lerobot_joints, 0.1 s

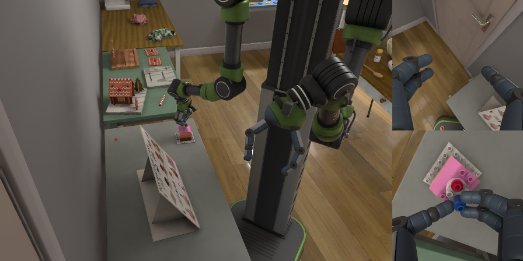R joints 101 -8 82 -35 -72 -87, -19 -513 836, 12 -1 -99, 99 -6 12, 7, tips 0 -12 129, 12 12 131, -12 10 131. L joints 0 20 129 40 -97 103, 619 148 1354, 71 0 -71, 6 -100 6, 71, tips 0 44 145, 12 -44 146, -12 -44 146. Torso joints 835. Base. Camera 1172 301 1843, -69 -42 -59, -53 85 0
{"right_j1.pos": 101.1, "right_j2.pos": -8.3, "right_j3.pos": 81.7, "right_j4.pos": -34.5, "right_j5.pos": -71.9, "right_j6.pos": -87.2, "right_grip.pos": 5, "right_thumb_x.pos": 0.0, "right_thumb_y.pos": -12.4, "right_thumb_z.pos": 129.2, "right_index_x.pos": 11.5, "right_index_y.pos": 12.2, "right_index_z.pos": 130.5, "right_middle_x.pos": -11.5, "right_middle_y.pos": 10.3, "right_middle_z.pos": 130.6, "left_j1.pos": -0.2, "left_j2.pos": 19.6, "left_j3.pos": 128.5, "left_j4.pos": 40.0, "left_j5.pos": -96.6, "left_j6.pos": 102.5, "left_grip.pos": 56, "left_thumb_x.pos": 0.0, "left_thumb_y.pos": 44.2, "left_thumb_z.pos": 145.0, "left_index_x.pos": 11.5, "left_index_y.pos": -43.7, "left_index_z.pos": 145.6, "left_middle_x.pos": -11.5, "left_middle_y.pos": -43.6, "left_middle_z.pos": 146.4, "t1.pos": 834.9, "forward.pos": 0.0, "left.pos": 0.0, "turn_left.pos": 0.0}

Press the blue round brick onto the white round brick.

{"right_j1.pos": 101.1, "right_j2.pos": -8.4, "right_j3.pos": 82.0, "right_j4.pos": -34.4, "right_j5.pos": -72.1, "right_j6.pos": -87.4, "right_grip.pos": 10, "right_thumb_x.pos": 0.0, "right_thumb_y.pos": -16.0, "right_thumb_z.pos": 129.2, "right_index_x.pos": 11.5, "right_index_y.pos": 15.7, "right_index_z.pos": 130.5, "right_middle_x.pos": -11.5, "right_middle_y.pos": 13.9, "right_middle_z.pos": 130.6, "left_j1.pos": -0.2, "left_j2.pos": 19.6, "left_j3.pos": 128.5, "left_j4.pos": 40.0, "left_j5.pos": -96.6, "left_j6.pos": 102.5, "left_grip.pos": 56, "left_thumb_x.pos": 0.0, "left_thumb_y.pos": 44.0, "left_thumb_z.pos": 145.1, "left_index_x.pos": 11.5, "left_index_y.pos": -43.6, "left_index_z.pos": 145.6, "left_middle_x.pos": -11.5, "left_middle_y.pos": -43.5, "left_middle_z.pos": 146.5, "t1.pos": 835.0, "forward.pos": -0.2, "left.pos": 0.1, "turn_left.pos": 0.0}
